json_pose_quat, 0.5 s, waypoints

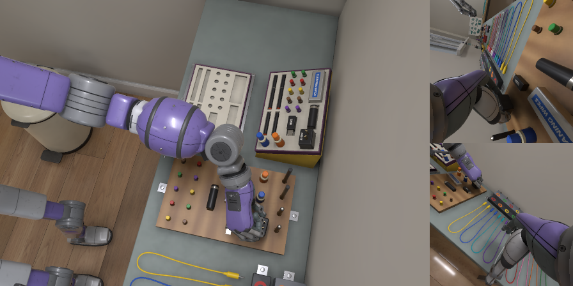R 362 -192 129, -10 0 -99, 99 0 -10, 96, tips 15 -12 123, 21 106 124, 4 106 125, -13 107 122. L 645 44 31, 60 -13 -79, 22 98 0, 22, tips 15 -21 125, 15 -73 125, 6 -44 74, -10 -40 66. Base. Camera 572 -119 914, -4 37 -93, 100 7 -2
{"right": {"position": [0.362, -0.192, 0.129], "rotation": [0.035, -0.706, -0.706, 0.037], "gripper": 0.096, "thumb": [0.015, -0.012, 0.123], "index": [0.021, 0.106, 0.124], "middle": [0.004, 0.106, 0.125], "ring": [-0.013, 0.107, 0.122]}, "left": {"position": [0.645, 0.044, 0.031], "rotation": [0.326, 0.104, 0.939, -0.033], "gripper": 0.022, "thumb": [0.015, -0.021, 0.125], "index": [0.015, -0.073, 0.125], "middle": [0.006, -0.044, 0.074], "ring": [-0.010, -0.040, 0.066]}, "base": [0.000, 0.000, 0.000]}

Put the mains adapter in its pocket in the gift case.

{"right": {"position": [0.361, -0.191, 0.129]}, "left": {"position": [0.617, 0.111, 0.094], "rotation": [0.361, 0.101, 0.927, -0.008], "gripper": 0.007, "thumb": [0.016, -0.036, 0.121], "index": [0.017, -0.058, 0.122], "middle": [0.006, -0.044, 0.068], "ring": [-0.010, -0.040, 0.061]}, "base": [-0.001, 0.000, 0.000]}
